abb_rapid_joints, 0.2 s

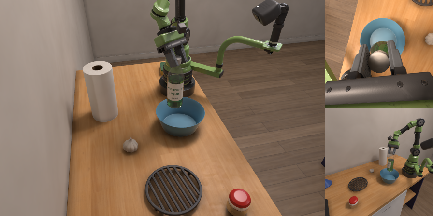R joints -7 0 126 -121 -55 -79, 232 121 289, 17 54 -82, 95 -31 0, 31. Camera 932 488 707, -67 -41 -62, -53 85 0
MoveAbsJ [-7.1,0.1,125.7,-121.0,-55.5,-79.1], vmax, fine, tool0;
g_MoveTo 31.1;

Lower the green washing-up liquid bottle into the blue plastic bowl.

MoveAbsJ [-12.5,3.6,124.8,-119.2,-52.2,-81.8], vmax, fine, tool0;
g_MoveTo 0.0;
